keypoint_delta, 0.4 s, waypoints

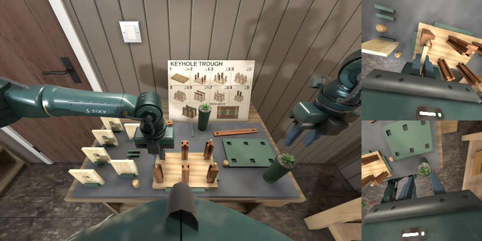R 325 325 245, 0 100 0, 100 0 0, 42. L -75 432 265, 0 100 -1, 100 0 0, 8. Base. Head 0 45. Camera 556, 0 71 71, 100 0 0

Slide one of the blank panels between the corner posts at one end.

R500500500 L499508499518501500482501500 B500500500
